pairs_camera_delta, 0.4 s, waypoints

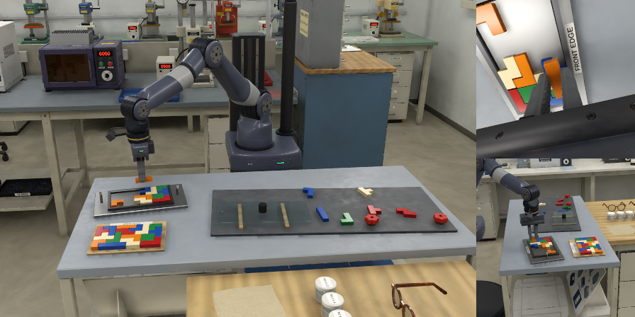R -306 55 1560, 1 92 38, -26 -37 89, 16. Base. Camera 716, 0 -92 -38

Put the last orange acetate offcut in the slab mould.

position x=-28 y=+17 z=+7 rotation rx=+0.1 ry=+1.6 rz=+1.3 grip=-5 | base forward=+0 left=+0 turn_left=+0.0
